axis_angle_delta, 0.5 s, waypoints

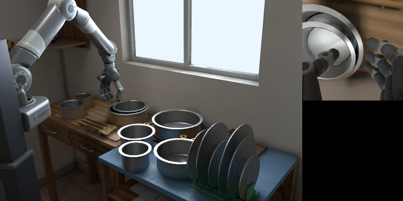R 642 -189 144, -1 -3 -100, 39 92 -3, 54, tips 0 -41 176, 30 36 178, 0 36 178, -30 36 178. Base. Camera -953 -818 721, 91 23 -34, 23 -97 -4

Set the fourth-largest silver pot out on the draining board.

position: 0.2 -9.6 -0.2; rotation: 0.14 -0.08 -0.99 11.0; gripper: 5.3; thumb: 0.0 0.2 0.0; index: 0.0 0.1 0.1; middle: 0.0 0.1 0.1; ring: 0.0 0.1 0.1
base: 0.0 0.0 0.0
